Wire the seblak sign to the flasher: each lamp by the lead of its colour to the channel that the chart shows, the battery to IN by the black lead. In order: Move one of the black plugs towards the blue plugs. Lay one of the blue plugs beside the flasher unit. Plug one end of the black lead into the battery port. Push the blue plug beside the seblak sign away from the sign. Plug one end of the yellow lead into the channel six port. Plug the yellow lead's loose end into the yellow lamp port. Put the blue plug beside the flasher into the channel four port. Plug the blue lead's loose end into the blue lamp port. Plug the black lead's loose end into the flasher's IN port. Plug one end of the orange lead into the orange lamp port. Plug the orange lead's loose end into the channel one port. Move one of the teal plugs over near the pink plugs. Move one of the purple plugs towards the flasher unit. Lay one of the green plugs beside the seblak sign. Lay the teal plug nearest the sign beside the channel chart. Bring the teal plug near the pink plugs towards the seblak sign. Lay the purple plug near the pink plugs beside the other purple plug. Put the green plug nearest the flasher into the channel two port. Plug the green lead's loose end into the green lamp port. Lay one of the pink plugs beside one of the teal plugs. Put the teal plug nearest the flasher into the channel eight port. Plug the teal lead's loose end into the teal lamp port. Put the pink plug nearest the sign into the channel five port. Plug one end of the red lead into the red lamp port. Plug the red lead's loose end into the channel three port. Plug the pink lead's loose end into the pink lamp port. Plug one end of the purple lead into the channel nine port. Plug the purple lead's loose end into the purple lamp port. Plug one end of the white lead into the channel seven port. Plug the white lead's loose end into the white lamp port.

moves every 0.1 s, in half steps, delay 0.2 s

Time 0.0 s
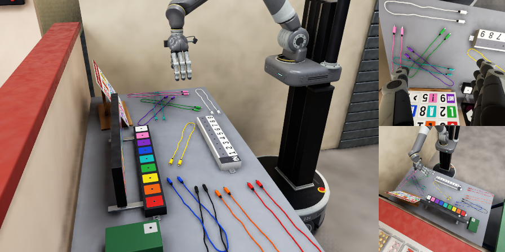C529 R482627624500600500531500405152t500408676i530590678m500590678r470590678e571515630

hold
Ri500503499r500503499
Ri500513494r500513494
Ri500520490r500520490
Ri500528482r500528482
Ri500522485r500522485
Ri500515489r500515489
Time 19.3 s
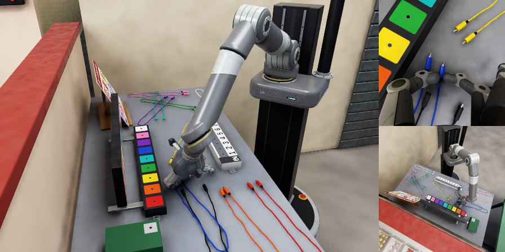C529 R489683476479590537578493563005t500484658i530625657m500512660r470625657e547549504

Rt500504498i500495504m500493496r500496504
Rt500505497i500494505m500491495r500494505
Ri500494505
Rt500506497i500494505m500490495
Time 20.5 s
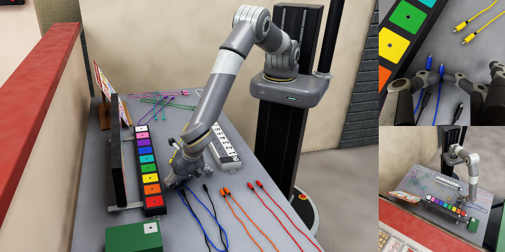C529 R489683476479590537578492562004t500484659i530612667m500512661r470616664e546550504

Rt500503498i500508495m500496497r500504497
Rt500500499i500513491m500501499
Ri500511492m500502499r500505496
Rm500502499r500506495
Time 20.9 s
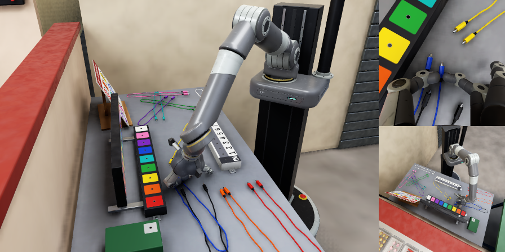C529 R489683476479590537578492562005t500484658i530618663m500512661r470619662e546550504

Rr500505495
hold
hold
Rr500501499
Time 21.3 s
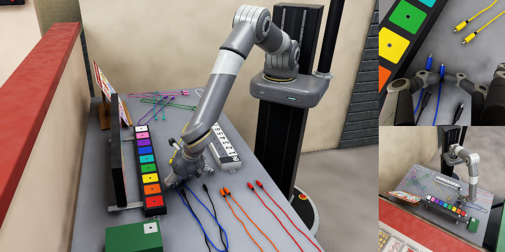C529 R489683476479590537578493562006t500484658i530624658m500514660r470624658e547550504

hold
hold
Rt500505500m500495500
hold
Rt500501500m500499500
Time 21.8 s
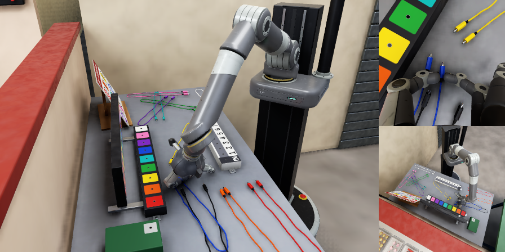C529 R489683476479590537578493562006t500485658i530624658m500514660r470625656e547549504

Rt500506496i500499501m500489493r500497503
Rt500514491i500496504m500477485r500495505
Rt500520486i500492507m500469477r500493506
Ri500491507r500492506
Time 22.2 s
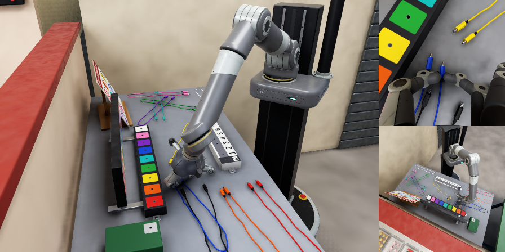C529 R489683476479590537578493562004t500486658i530623659m500513661r470623658e547549504

Ri500492506r500492506
Ri500492506r500492506
Ri500492505r500492506
Ri500492505
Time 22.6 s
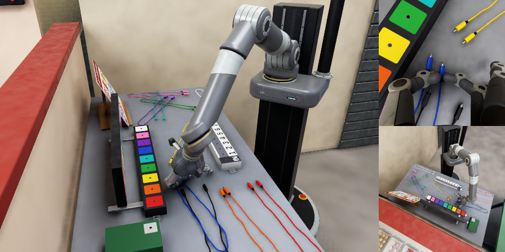C529 R489683476479590537578492563004t500485659i530613667m500513661r470617663e547549504

Ri500495503r500492506
Ri500494503
R498500501i500494503r500492505
R498490501
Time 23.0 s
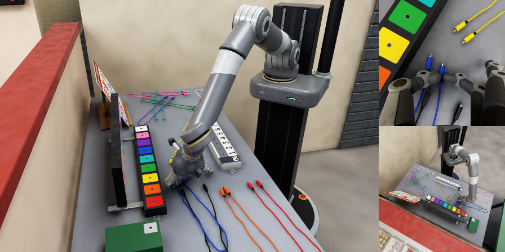C529 R489683476480590538578492562004t500485659i530605671m500513661r470615665e546550504

R500478500i500495503r500492505
R504456498498504501500i500495502r500492505
R509442500497512499500r500492505
R522444505496524495500r500492505
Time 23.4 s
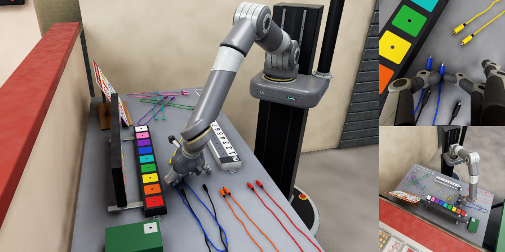C529 R489678476480591537578492561004t500485659i530598675m500513660r470607670e547546506

R535458510497536493500i500498501r500493504
R548476514498548490500
R558492516501556487500
R560500517504560485500
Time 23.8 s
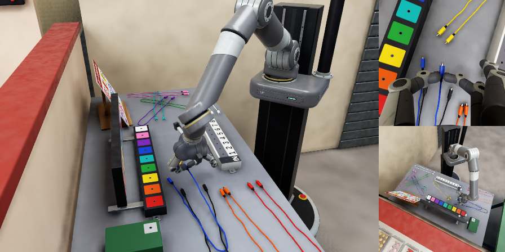C529 R497668478494592538592490539004t500485659i530595676m500513660r470599675e548539510

R560506517507560486500
R552514514508552488500
R538524511509538490500e489524490
R523538507506524493500
